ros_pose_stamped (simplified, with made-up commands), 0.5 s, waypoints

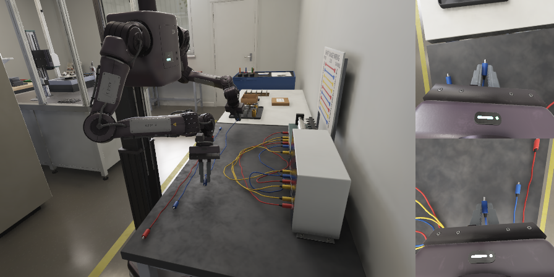R 333 -258 76, 12 -49 -87, -97 -24 0, 13. L 334 450 77, 11 49 -86, 97 -23 0, 12. Base. Camera 574 -964 551, -28 88 -39, 96 28 -5
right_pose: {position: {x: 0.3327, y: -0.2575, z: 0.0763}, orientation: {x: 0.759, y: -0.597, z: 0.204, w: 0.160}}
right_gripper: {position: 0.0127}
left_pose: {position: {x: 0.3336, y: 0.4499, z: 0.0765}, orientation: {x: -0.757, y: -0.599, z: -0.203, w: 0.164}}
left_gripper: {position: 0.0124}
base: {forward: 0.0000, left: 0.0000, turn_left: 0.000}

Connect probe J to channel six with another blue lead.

right_pose: {position: {x: 0.4265, y: -0.2457, z: 0.0775}, orientation: {x: 0.875, y: -0.409, z: 0.233, w: 0.110}}
right_gripper: {position: 0.0003}
left_pose: {position: {x: 0.4291, y: 0.2855, z: 0.0775}, orientation: {x: -0.874, y: -0.412, z: -0.233, w: 0.111}}
left_gripper: {position: 0.0003}
